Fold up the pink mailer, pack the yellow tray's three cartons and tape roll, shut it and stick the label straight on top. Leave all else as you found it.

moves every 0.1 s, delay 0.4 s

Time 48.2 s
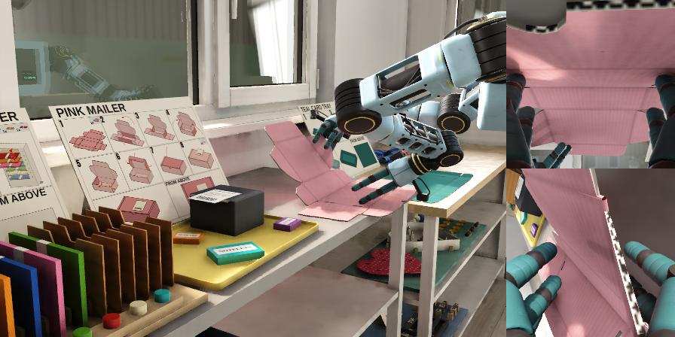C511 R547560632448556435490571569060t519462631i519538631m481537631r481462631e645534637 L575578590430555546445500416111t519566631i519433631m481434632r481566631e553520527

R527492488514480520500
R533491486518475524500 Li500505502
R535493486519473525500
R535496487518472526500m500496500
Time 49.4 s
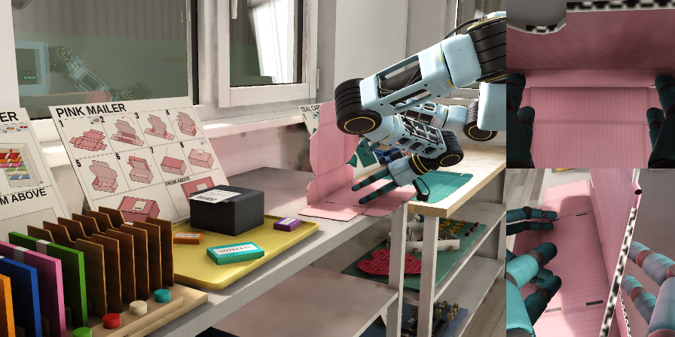C511 R571557622456556430418508557060t519462631i519538631m481538632r481462631e665539639 L575578590430555546445500416111t518566631i519433631m481434632r481566631e553520527

R520528490514488508500 Li500507503
R513528492513490504500
R507524495511493502500
R502516497
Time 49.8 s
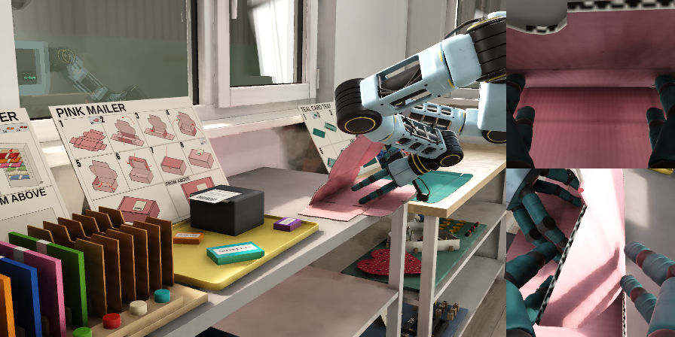C511 R583563617459558430409478535060t519462631i519538631m481537631r481462631e678541637 L575578590430555546445500416111t519566631i519433630m481434632r481566631e553520527

R495503500498501497500 Li500507503
R485484505487507493500m500491501
R474470512479513488500m500490502
R463465518478517483500t500502501 Li500508503
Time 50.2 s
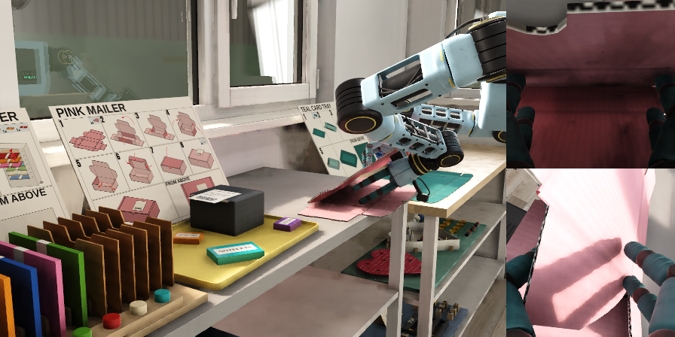C511 R588571615461565435408466521061t519461631i519538631m481541630r481462631e684541636 L575578590430555546445500417111t519566631i519433630m481434632r481566631e553520527

R458471525480518480500m500493501
R459482534485517480500t500502500m500501500
R468493543490514483500m500504500
R481499549496509488500t500500499m500505500
